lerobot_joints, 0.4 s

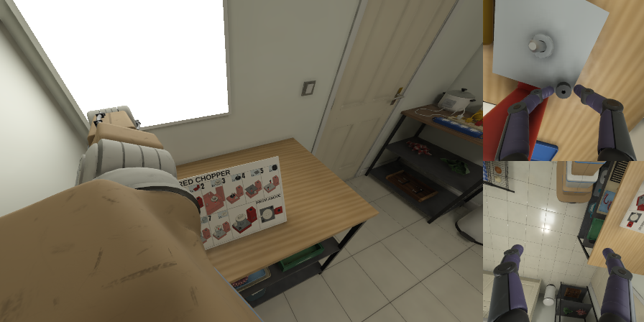R joints 150 -10 -146 63 -67 81 58, 409 -137 559, 0 0 -100, 0 100 0, 126, tips 0 -74 146, 0 74 147. L joints -34 85 -59 52 4 34 10, -9 743 60, 0 0 -100, -18 98 0, 31, tips 0 25 146, 0 -23 146. Torso joints 682. Base. Head 57 40. Camera 59 76 721, 41 64 -65, 84 -54 0
{"right_j1.pos": 150.5, "right_j2.pos": -10.2, "right_j3.pos": -146.5, "right_j4.pos": 63.5, "right_j5.pos": -66.6, "right_j6.pos": 81.0, "right_j7.pos": 57.6, "right_grip.pos": 100, "right_thumb_x.pos": 0.0, "right_thumb_y.pos": -74.4, "right_thumb_z.pos": 146.1, "right_index_x.pos": 0.0, "right_index_y.pos": 73.6, "right_index_z.pos": 146.7, "left_j1.pos": -33.9, "left_j2.pos": 84.6, "left_j3.pos": -59.0, "left_j4.pos": 51.7, "left_j5.pos": 3.9, "left_j6.pos": 33.7, "left_j7.pos": 9.5, "left_grip.pos": 25, "left_thumb_x.pos": 0.0, "left_thumb_y.pos": 24.7, "left_thumb_z.pos": 146.0, "left_index_x.pos": 0.0, "left_index_y.pos": -23.3, "left_index_z.pos": 146.2, "t1.pos": 682.1, "forward.pos": 0.0, "left.pos": 0.0, "turn_left.pos": 0.0, "pan.pos": 57.3, "tilt.pos": 40.2}

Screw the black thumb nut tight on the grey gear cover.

{"right_j1.pos": 150.5, "right_j2.pos": -10.2, "right_j3.pos": -146.5, "right_j4.pos": 63.5, "right_j5.pos": -66.6, "right_j6.pos": 81.0, "right_j7.pos": 57.6, "right_grip.pos": 100, "right_thumb_x.pos": 0.0, "right_thumb_y.pos": -74.4, "right_thumb_z.pos": 146.1, "right_index_x.pos": 0.0, "right_index_y.pos": 73.6, "right_index_z.pos": 146.8, "left_j1.pos": -33.8, "left_j2.pos": 84.6, "left_j3.pos": -59.0, "left_j4.pos": 51.7, "left_j5.pos": 3.9, "left_j6.pos": 33.7, "left_j7.pos": 9.4, "left_grip.pos": 6, "left_thumb_x.pos": 0.0, "left_thumb_y.pos": 14.0, "left_thumb_z.pos": 144.3, "left_index_x.pos": 0.0, "left_index_y.pos": -12.2, "left_index_z.pos": 144.0, "t1.pos": 682.1, "forward.pos": -0.1, "left.pos": 0.0, "turn_left.pos": 0.0, "pan.pos": 57.3, "tilt.pos": 40.2}
